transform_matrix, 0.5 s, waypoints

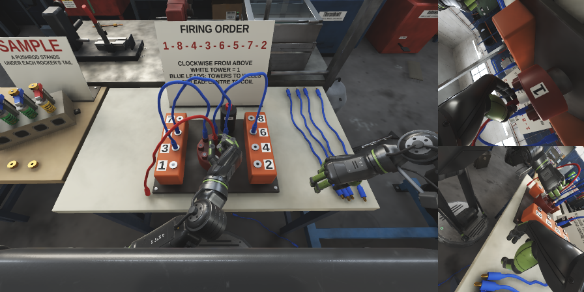R 277 -321 911, 1 -1 -100, 0 100 -1, 40, tips 15 19 124, 24 74 125, 6 74 125, -10 40 66, -21 39 59. L 379 4 999, 90 41 -16, -42 91 -2, 8, tips 12 -35 123, 23 -58 126, 5 -58 126, -10 -43 56, -22 -41 51. Base. Head 0 57. Camera 88 -5 1429, 54 0 -84, 0 -100 0
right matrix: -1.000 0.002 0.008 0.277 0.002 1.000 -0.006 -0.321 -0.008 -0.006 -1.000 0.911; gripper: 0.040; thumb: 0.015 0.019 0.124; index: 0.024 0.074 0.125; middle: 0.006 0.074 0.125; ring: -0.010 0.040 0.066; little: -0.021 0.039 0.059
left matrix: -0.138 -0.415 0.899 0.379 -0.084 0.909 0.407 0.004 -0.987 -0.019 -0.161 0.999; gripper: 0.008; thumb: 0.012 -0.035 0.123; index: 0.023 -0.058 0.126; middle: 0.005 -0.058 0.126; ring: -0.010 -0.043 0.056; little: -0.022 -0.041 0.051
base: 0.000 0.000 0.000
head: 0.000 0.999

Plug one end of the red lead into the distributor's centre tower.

right matrix: -1.000 0.003 0.008 0.278 0.003 1.000 -0.006 -0.321 -0.008 -0.006 -1.000 0.911; index: 0.024 0.075 0.125
left matrix: -0.164 -0.425 0.890 0.380 -0.066 0.905 0.420 0.005 -0.984 0.010 -0.176 1.003; gripper: 0.000; thumb: 0.021 -0.077 0.098; index: 0.019 -0.032 0.113; middle: 0.005 -0.033 0.111; little: -0.021 -0.041 0.050
